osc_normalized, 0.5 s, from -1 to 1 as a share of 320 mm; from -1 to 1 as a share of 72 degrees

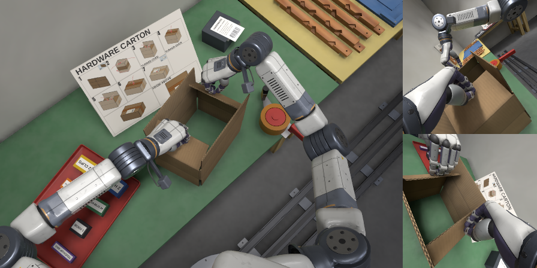R 626 -204 1060, -1 -3 -100, 43 90 -3, 0, tips 15 38 125, 20 51 124, 4 53 125, -13 54 122, -28 56 109. L 510 -50 1056, 13 -31 -94, -37 86 -34, 0, tips 15 -44 123, 21 -52 125, 4 -49 124, -12 -50 121, -27 -53 110. Base. Camera 142 44 2030, 35 -14 -93, -39 -92 0

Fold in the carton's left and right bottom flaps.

[-0.026, 0.015, -0.031, 0.000, 0.000, 0.000, 1.00, 0.002, 0.027, -0.008, -0.002, -0.016, -0.005, 0.000, -0.008, -0.003, 0.000, 0.000, 0.000, 0.000, -0.004, 0.000, 0.025, -0.015, -0.031, -0.001, 0.001, -0.002, 1.00, -0.006, 0.043, 0.019, 0.004, -0.028, 0.012, -0.001, -0.012, 0.007, 0.000, 0.000, 0.000, 0.000, 0.000, 0.000, 0.000, 0.000, 0.000]
